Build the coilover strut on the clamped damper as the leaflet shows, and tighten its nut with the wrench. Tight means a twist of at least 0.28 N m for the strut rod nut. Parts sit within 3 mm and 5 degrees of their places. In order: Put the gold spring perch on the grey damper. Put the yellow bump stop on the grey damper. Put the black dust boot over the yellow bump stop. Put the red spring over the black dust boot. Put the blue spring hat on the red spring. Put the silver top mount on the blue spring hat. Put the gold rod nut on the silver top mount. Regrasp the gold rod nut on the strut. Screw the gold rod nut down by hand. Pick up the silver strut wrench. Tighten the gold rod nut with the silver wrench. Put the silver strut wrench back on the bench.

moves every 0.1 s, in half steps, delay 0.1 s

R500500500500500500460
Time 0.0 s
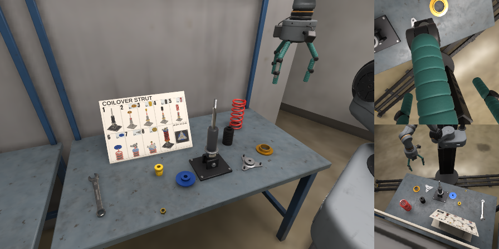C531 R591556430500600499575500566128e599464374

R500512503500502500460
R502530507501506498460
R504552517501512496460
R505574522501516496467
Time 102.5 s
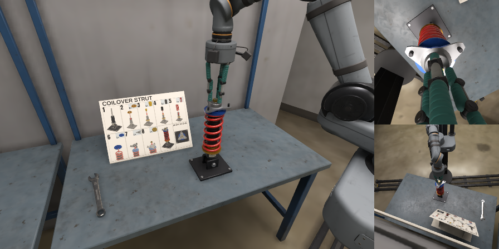C531 R527571422500600501441499580028e571483383

R500500500500430500500
R500500500500472500500
hold
R500500500
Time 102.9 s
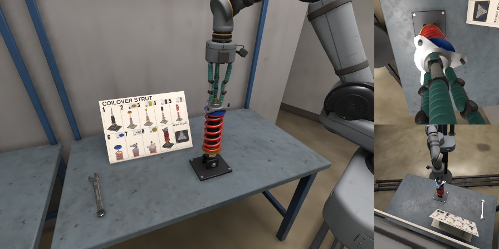C531 R527571422500600500413499549028e572483384

R500500500500500500487
hold
R500500500
hold
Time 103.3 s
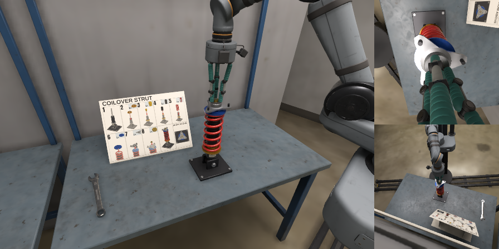C531 R527571422500600500413499549019e572483384

hold
hold
R500500500500504500496
R500500500500538500500
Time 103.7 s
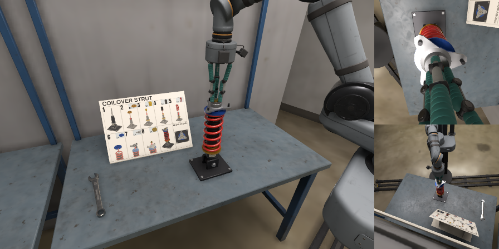C531 R527571422500600500413499549018e572483384

R500500500500578500500
R500500500500600500500
R500500500499606502500
R500500500499606502500
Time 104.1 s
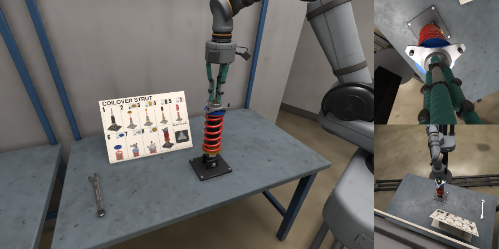C531 R527571422500600501455499589018e571483383

R500500500499606502500
R500500500499606502500
R500500500499606502500
R500500500499606502500
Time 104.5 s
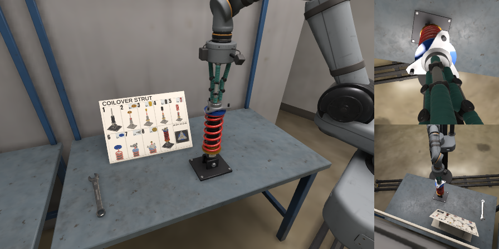C531 R527571422500600501533499594018e569482382

R500500500499606502500
R500500500499606502500
R500500500500606500500
R500500500500608500500
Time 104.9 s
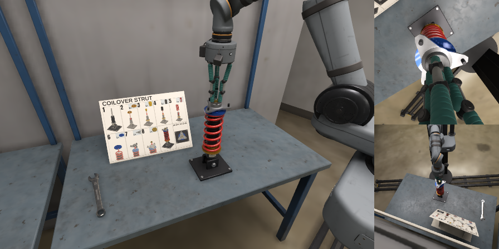C531 R527571422500600500586500551018e568482381

R500500500500606500500
R500500500499606502500
R500500500499606502500
R500500500500606500500
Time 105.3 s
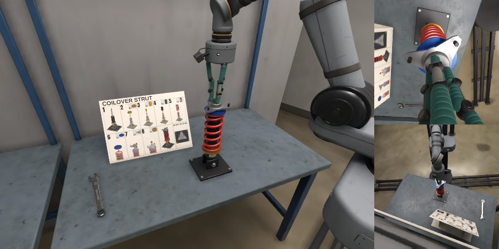C531 R527571422500600500593500464018e566482379

R500500500500606500500
R500500500500606500500
R500500500500606500500
R500500500500606500500
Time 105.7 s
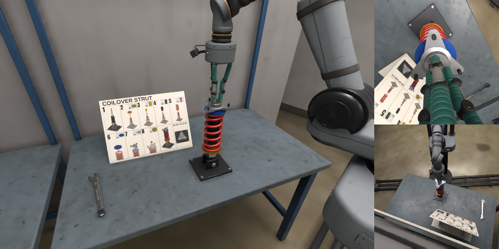C531 R527571422500600500539500408018e564482377

R500500500502606501500
R500500500502606501500
R500500500499606502500
R500500500499606502500
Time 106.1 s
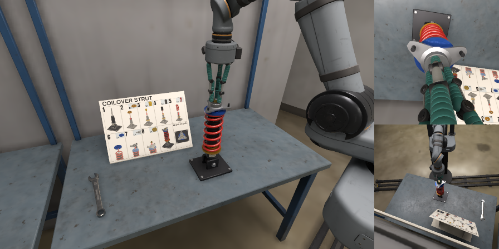C531 R527571422500600501460501408018e562482375

R500500500499604502500
R500500500500570500500
R500500500500526500500
R500500500500504500500
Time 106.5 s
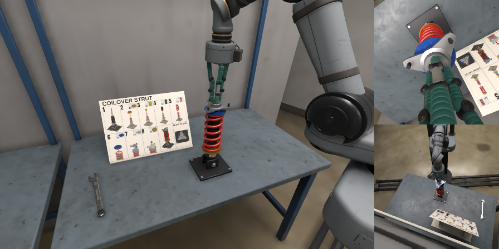C531 R527572422500600501415500448018e560483374

hold
R500500500500500500510
hold
hold
